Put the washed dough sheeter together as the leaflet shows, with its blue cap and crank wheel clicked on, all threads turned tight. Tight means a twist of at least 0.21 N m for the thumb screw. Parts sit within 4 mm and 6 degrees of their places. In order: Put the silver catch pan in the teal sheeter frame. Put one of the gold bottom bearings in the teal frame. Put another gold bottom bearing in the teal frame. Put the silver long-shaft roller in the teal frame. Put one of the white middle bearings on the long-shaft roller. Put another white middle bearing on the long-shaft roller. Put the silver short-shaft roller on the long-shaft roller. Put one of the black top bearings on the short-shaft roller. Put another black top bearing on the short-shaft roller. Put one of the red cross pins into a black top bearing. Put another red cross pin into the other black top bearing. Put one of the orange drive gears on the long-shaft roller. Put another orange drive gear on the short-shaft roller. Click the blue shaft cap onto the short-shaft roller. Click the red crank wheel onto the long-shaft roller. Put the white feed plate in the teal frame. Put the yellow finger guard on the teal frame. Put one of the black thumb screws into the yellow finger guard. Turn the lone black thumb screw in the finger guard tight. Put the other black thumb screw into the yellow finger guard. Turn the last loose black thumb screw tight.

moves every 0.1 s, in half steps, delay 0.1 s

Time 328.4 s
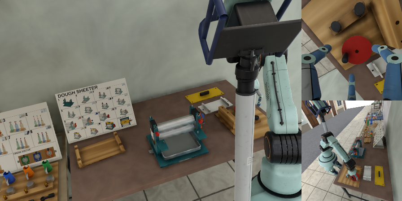C535 R626719548497600492428504569111t500436647i555532647m445532646e614612481

R483500493507514495500
R481500494507514495500
R481500494509514496500
R483500493509514496500
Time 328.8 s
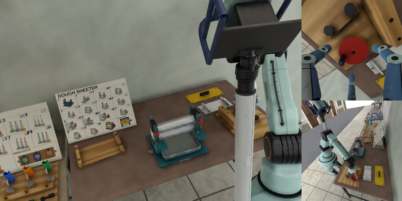C535 R622719547500600498436502577111t500436647i555532647m445532646e611608478

R485500493507512495500
R487500495505512497500
R490500497503508498500
R494500499503504498500
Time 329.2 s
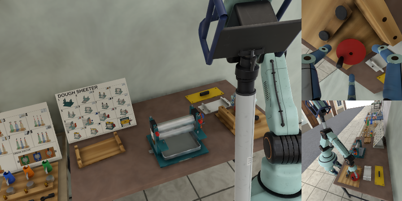C535 R619719546503600503444499583111t500436647i555532647m445532646e609605475

hold
hold
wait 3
Rt500502500i492495500m494503501
hold
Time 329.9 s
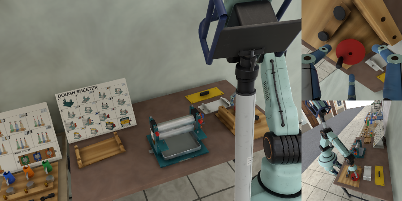C535 R619719546504600504444499583111t500436647i555532647m445532646e608604474

Rm494503501
Rm493504500
Ri499500500m494504499
hold
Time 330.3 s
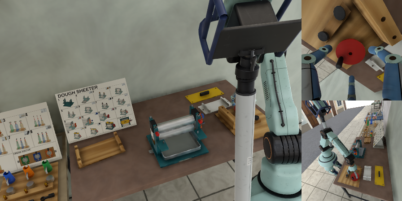C535 R619719546504600504444499583111t500438647i547527647m436537648e608604474

hold
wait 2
R500514500500504500500
R500526500500506500500
R501532502500504500500
